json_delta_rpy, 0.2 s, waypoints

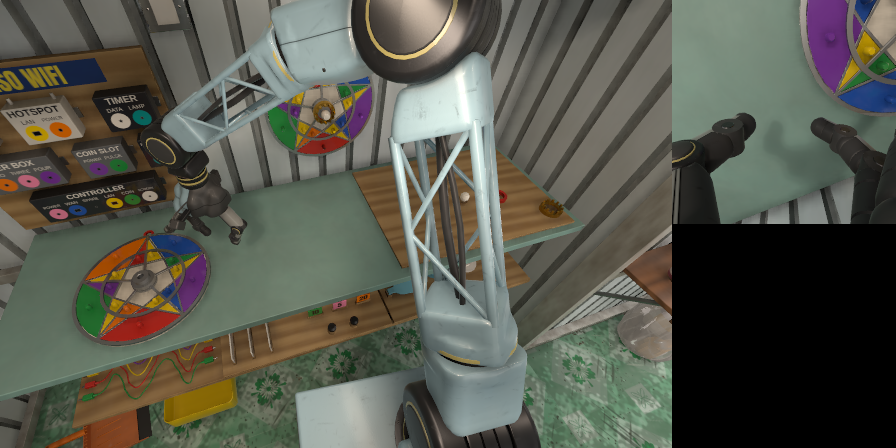R 561 378 127, 3 -1 -100, 47 88 1, 58, tips 0 -42 176, 30 120 161, 0 39 178, -30 124 157. Base. Camera 17 189 724, 65 -13 -75, -19 -98 0

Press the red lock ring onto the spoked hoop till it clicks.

{"arm": {"position": {"x": 7.4, "y": -70.9, "z": -0.2}, "rotation": {"roll": -0.4, "pitch": 0.3, "yaw": -0.1}, "thumb": {"thumb_x": 0.0, "thumb_y": -0.5, "thumb_z": 0.0}, "index": {"index_x": 0.0, "index_y": 2.9, "index_z": -3.0}, "middle": {"middle_x": 0.0, "middle_y": 0.2, "middle_z": 0.0}, "ring": {"ring_x": 0.0, "ring_y": -0.1, "ring_z": 0.1}}}
